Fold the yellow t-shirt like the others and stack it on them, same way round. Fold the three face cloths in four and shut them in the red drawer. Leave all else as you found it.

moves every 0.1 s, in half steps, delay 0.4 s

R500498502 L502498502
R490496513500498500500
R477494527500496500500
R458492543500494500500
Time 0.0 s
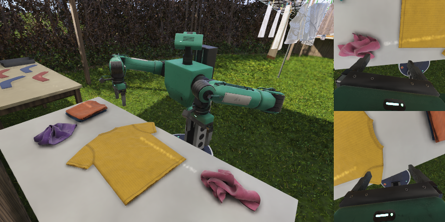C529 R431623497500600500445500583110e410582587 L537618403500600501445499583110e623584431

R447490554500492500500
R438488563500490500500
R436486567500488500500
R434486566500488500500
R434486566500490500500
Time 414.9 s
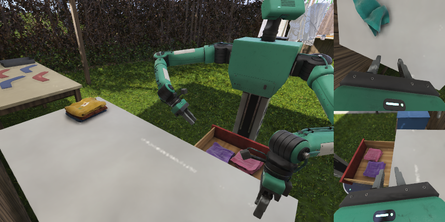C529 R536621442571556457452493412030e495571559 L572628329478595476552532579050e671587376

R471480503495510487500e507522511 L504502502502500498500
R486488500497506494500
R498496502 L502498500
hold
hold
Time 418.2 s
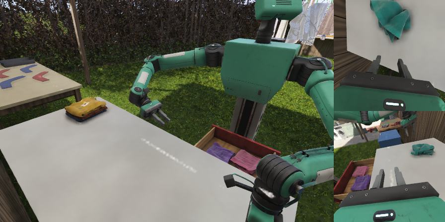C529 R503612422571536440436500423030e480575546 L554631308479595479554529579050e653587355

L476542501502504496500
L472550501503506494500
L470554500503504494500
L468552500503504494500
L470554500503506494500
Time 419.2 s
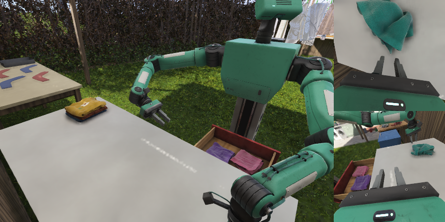C529 R503612422571536440436500423030e480575546 L544649308485598484561522576030e634590362

hold
hold
hold
hold
L504512500
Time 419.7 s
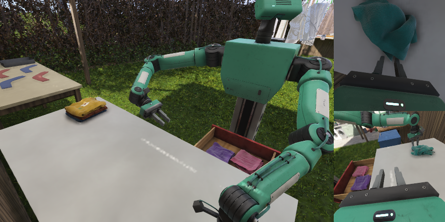C529 R503612422571536440436500423030e480575546 L539656308487598485563520575030e625590366

L502526502
L502530504
L502528504498500500490
L502518502498500500490
L504506502500500500492
L504500500
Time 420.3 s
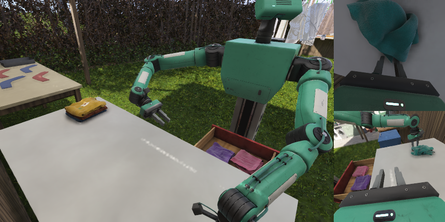C529 R503612422571536440436500423030e480575546 L539660308487598485563520575030e624590368

hold
L502498502
hold
L504498502500500502493
L506498503500500502493
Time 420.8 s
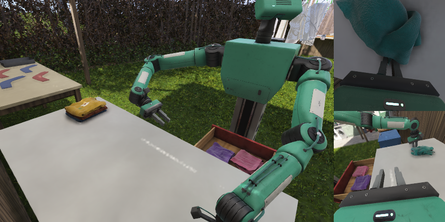C529 R503612422571536440436500423030e480575546 L539664308488598484563520575015e621591370

L506498503500500500500
hold
hold
hold
hold
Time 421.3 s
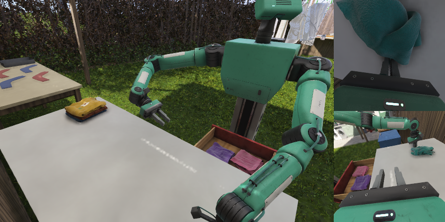C529 R503612422571536440436500423030e480575546 L539664308487598484563520575006e622592369

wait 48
L506496503
hold
hold
hold
L502480504
L501460506500500502500
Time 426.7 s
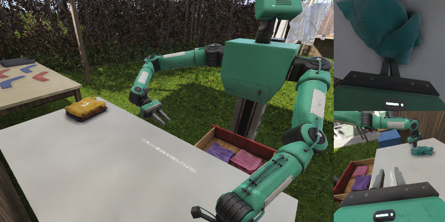C529 R503612422571536440436500423030e480575546 L539663308487598484563520575006e622592369

L501442506498500502500
L501434508498500502500
L499426510498500504500e519476480
L501422512
L500420514498500502500
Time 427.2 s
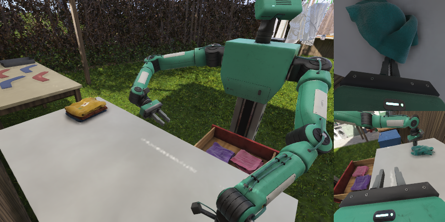C529 R503612422571536440436500423030e480575546 L539658309487598484563521575006e624591368

L500424516498500502500
L500424518500500504500
L502424520502500504500
L503424523503502504500
L501424524505502505500
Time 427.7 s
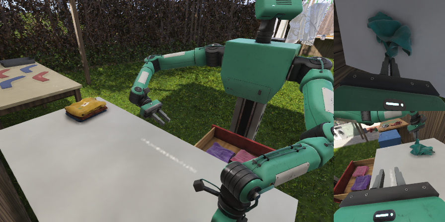C529 R503612422571536440436500423030e480575546 L538638312485597481562524574006e631586362

L501424524505502505500
L503428527503502504500
L503428529503502504500e503474492
L502426531505502505500e501468492
L504426531505502505500
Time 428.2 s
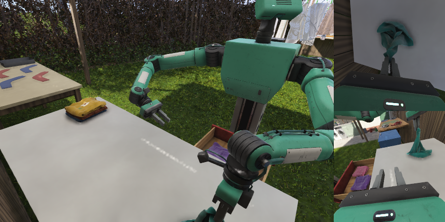C529 R503612422571536440436500423030e480575546 L537615318480597484562525574006e635579358

L504428533503502506500
L503432539503502506500
L505434543505502505500
L504438547508500503500
L506440551508500501500
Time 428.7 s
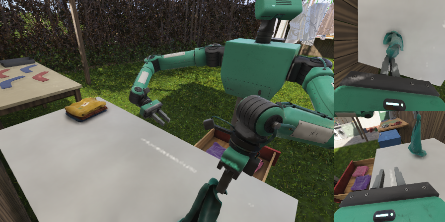C529 R503612422571536440436500423030e480575546 L538597326476596488562525574006e637573356

L507444557510502499500
L507448561512502499500e494472499
L508450563512500499500e501454494
L510452564510500497500e503448494
L510458568510502499500e505450495
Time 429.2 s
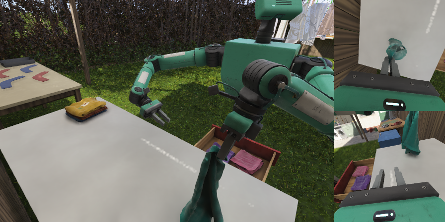C529 R503612422571536440436500423030e480575546 L538580338473596493562522575006e637568355

L510460570512502499500e504458497
L510458568512500499500e500456500
L508458567512500499500e498462502
L510460570512502497500e489468505
L510460570512502497500e493462505
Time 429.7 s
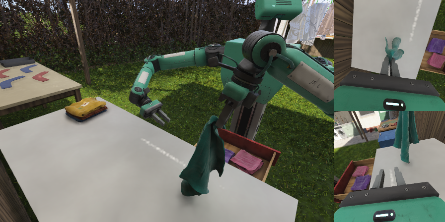C529 R503612422571536440436500423030e480575546 L540568356475597503563514576006e638557354

L508462563510502499500e493468505
L509466556508500499500
L507472543508500499500
L506480533
L506488519504500500500
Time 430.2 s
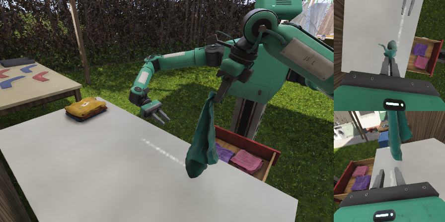C529 R503612422571536440436500423030e480575546 L542557375476596514564505577006e638546354

hold
hold
hold
hold
hold
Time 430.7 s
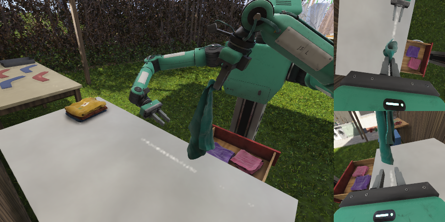C529 R503612422571536440436500423030e480575546 L542552384477596519564500577006e635543355

L502500498
hold
hold
hold
hold
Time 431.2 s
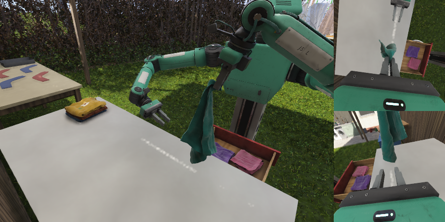C529 R503612422571536440436500423030e480575546 L542552384477595519564500577006e636543355

hold
hold
hold
hold
hold
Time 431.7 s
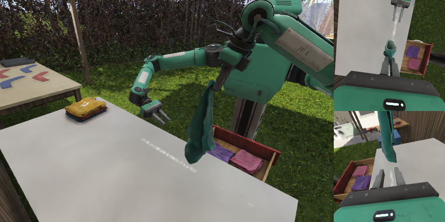C529 R503612422571536440436500423030e480575546 L542552384477595519564500577006e635543355

hold
hold
hold
hold
hold
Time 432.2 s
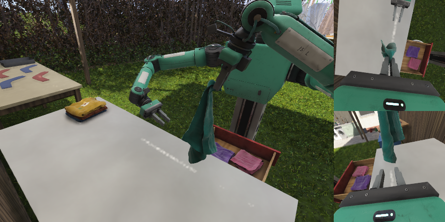C529 R503612422571536440436500423030e480575546 L542552384477595519564500577006e635543355

hold
hold
hold
hold
hold
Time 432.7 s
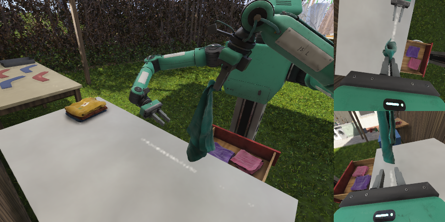C529 R503612422571536440436500423030e480575546 L542552384477595519564500577006e635543355

hold
hold
hold
hold
hold
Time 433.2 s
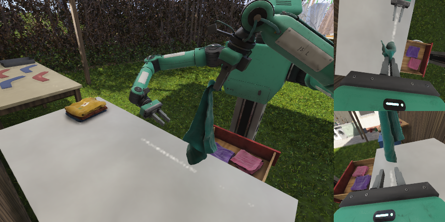C529 R503612422571536440436500423030e480575546 L542552384477595519564500577006e635543355

hold
hold
hold
hold
hold
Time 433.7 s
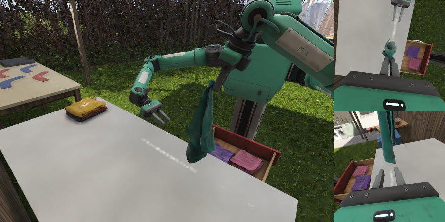C529 R503612422571536440436500423030e480575546 L542552384477595519564500577006e635543355

hold
hold
hold
hold
hold
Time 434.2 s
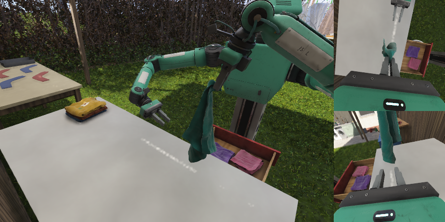C529 R503612422571536440436500423030e480575546 L542552384477595519564500577006e635543355

hold
hold
hold
hold
hold
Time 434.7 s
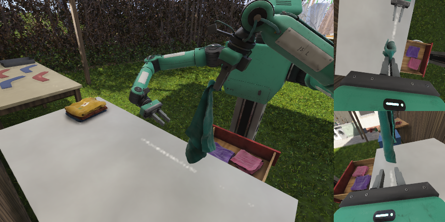C529 R503612422571536440436500423030e480575546 L542552384477595519564500577006e635543355

hold
hold
hold
hold
hold
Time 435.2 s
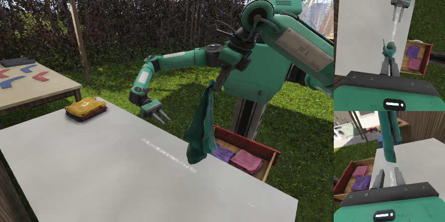C529 R503612422571536440436500423030e480575546 L542552384477595519564500577006e635543355

hold
hold
hold
hold
hold
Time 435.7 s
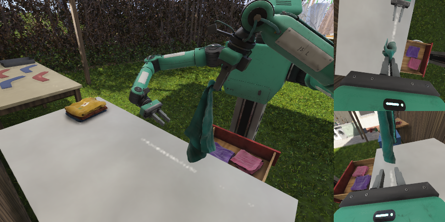C529 R503612422571536440436500423030e480575546 L542552384477595519564500577006e635543355

hold
hold
hold
hold
hold
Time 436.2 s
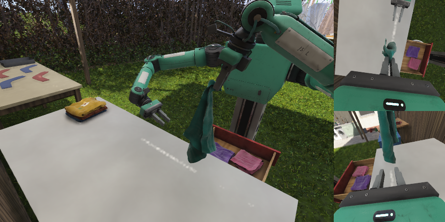C529 R503612422571536440436500423030e480575546 L542552384477595519564500577006e635543355

hold
hold
hold
hold
hold
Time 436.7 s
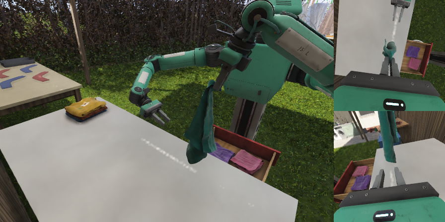C529 R503612422571536440436500423030e480575546 L542552384477595519564500577006e635543355

hold
hold
hold
hold
hold
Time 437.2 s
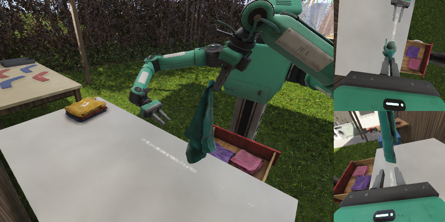C529 R503612422571536440436500423030e480575546 L542552384477595519564500577006e635543355

hold
hold
hold
hold
hold
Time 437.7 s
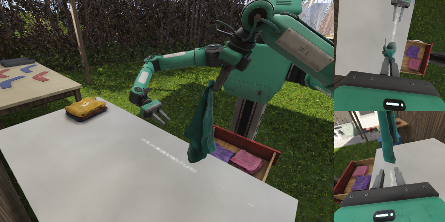C529 R503612422571536440436500423030e480575546 L542552384477595519564500577006e635543355

hold
hold
hold
hold
hold
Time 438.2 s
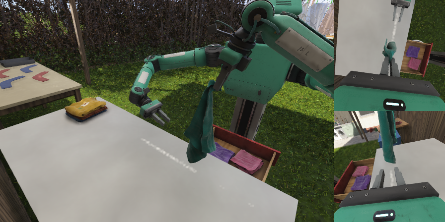C529 R503612422571536440436500423030e480575546 L542552384477595519564500577006e635543355

hold
hold
R507492477500498500514
R510488453500496500500
R509488443500496500500e498520437
R509488445500496502500e500522437
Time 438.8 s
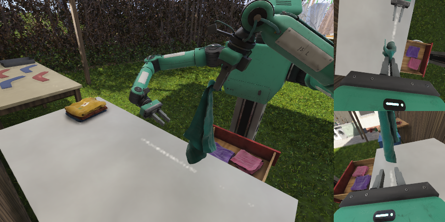C529 R503612422571536440436500423030e480575546 L542552384477595519564500577006e635543355

R510488447500496502500
R510486451500496500500
R508490471
hold
hold
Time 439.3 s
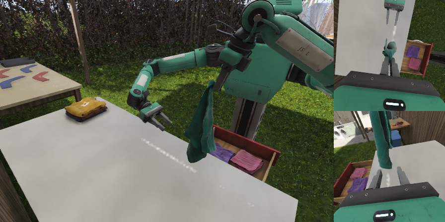C529 R505610410574536443439500421044e479578535 L542552384477595519564500577006e636543355

hold
R502498500
hold
hold
hold
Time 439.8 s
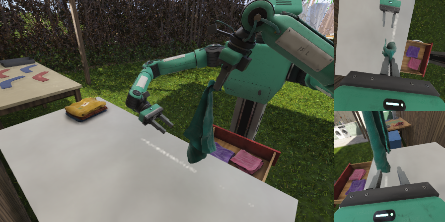C529 R505608404574536444440500420044e479579528 L542552384477595519564500577006e635543355

hold
hold
hold
hold
hold
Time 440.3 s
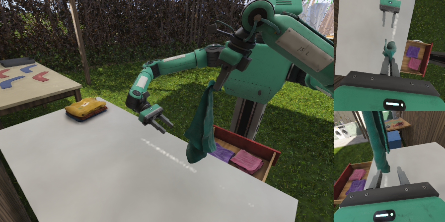C529 R505608404574536444440500420044e479579527 L542552384477595519564500577006e636543355

hold
hold
hold
hold
hold
hold
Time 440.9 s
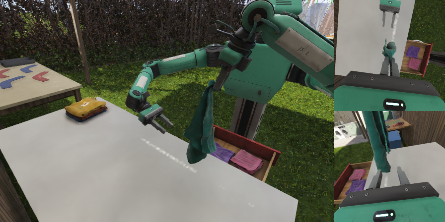C529 R505608404574536444440500420044e479579527 L542552384477595519564500577006e635543355

R511494495500500500484
R520488488
R526484483
R531482480500500502500
R533482478
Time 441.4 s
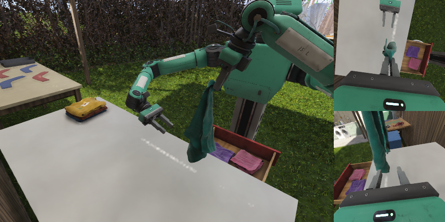C529 R505608404574536444440500420044e479579527 L542552384477595519564500577006e635543355

R533482476e499490472
R535484476
R535486476
R535496476
R537504476
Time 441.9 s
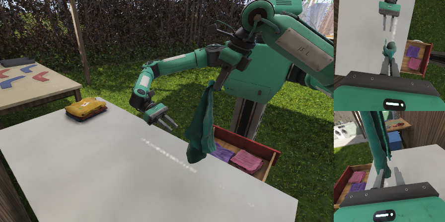C529 R512605399574536444440500420028e479579524 L542552384477595519564500577006e635543355

R533510478
R530510482
R524508485e503500474
R519506490e502500480
R511502495
